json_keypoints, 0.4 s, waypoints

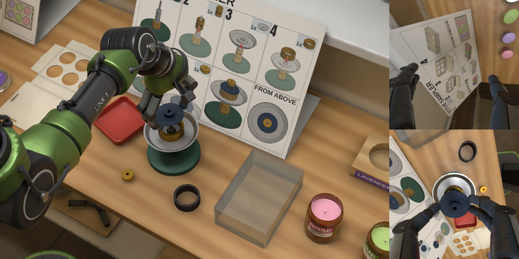R 476 -49 145, -3 0 -100, -100 0 3, 51, tips 0 -34 145, 12 34 146, -12 34 146. L 383 547 280, 35 29 -89, -94 11 -33, 126, tips 0 75 145, 12 -74 147, -12 -74 147. Base. Camera 39 -726 1154, 35 48 -80, 77 -64 -4
{"right": {"points": [478.9, -48.9, 264.8, 511.2, -48.9, 143.9, 440.1, -49.1, 145.8], "thumb": [0.0, -34.4, 145.2], "index": [11.5, 34.1, 146.2], "middle": [-11.5, 33.7, 146.3]}, "left": {"points": [341.5, 512.2, 387.4, 314.4, 554.5, 256.2, 451.5, 538.8, 304.1], "thumb": [0.0, 75.2, 145.4], "index": [11.5, -74.1, 146.5], "middle": [-11.5, -74.0, 146.5]}, "base": [0.0, 0.0, 0.000]}

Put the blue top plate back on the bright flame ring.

{"right": {"points": [478.5, -48.2, 258.3, 502.9, -48.2, 137.6, 447.6, -48.4, 139.1], "thumb": [0.0, -24.4, 143.2], "index": [11.5, 26.1, 145.2], "middle": [-11.5, 26.2, 145.4]}, "left": {"points": [341.7, 512.3, 387.2, 314.7, 554.7, 256.0, 451.8, 539.0, 304.1], "middle": [-11.5, -74.1, 146.5]}, "base": [0.2, -0.1, 0.000]}
